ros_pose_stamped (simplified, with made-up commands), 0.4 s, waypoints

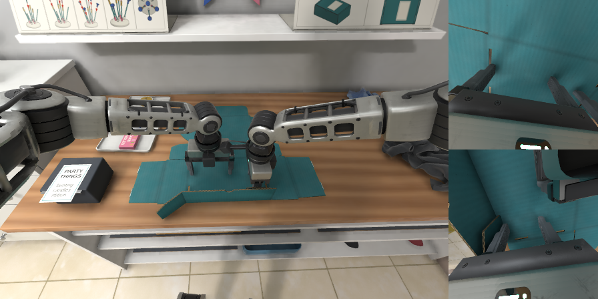R 427 -59 21, 0 0 -100, 99 12 0, 60. L 462 72 15, 1 0 -100, 10 -99 0, 110. Base. Head 4 48. Camera 117 6 498, 67 5 -74, 7 -100 0
right_pose: {position: {x: 0.4270, y: -0.0588, z: 0.0213}, orientation: {x: 0.665, y: 0.747, z: 0.000, w: 0.001}}
right_gripper: {position: 0.0602}
left_pose: {position: {x: 0.4617, y: 0.0723, z: 0.0148}, orientation: {x: -0.999, y: -0.051, z: -0.004, w: 0.000}}
left_gripper: {position: 0.1099}
base: {forward: 0.0000, left: 0.0000, turn_left: 0.000}
head: {pan: 0.072, tilt: 0.836}

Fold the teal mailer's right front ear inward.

right_pose: {position: {x: 0.4334, y: -0.0638, z: 0.0214}, orientation: {x: 0.665, y: 0.747, z: 0.000, w: 0.000}}
left_pose: {position: {x: 0.4600, y: 0.0738, z: 0.0028}, orientation: {x: -0.999, y: -0.044, z: -0.001, w: -0.001}}
left_gripper: {position: 0.1100}
base: {forward: 0.0001, left: 0.0000, turn_left: 0.000}
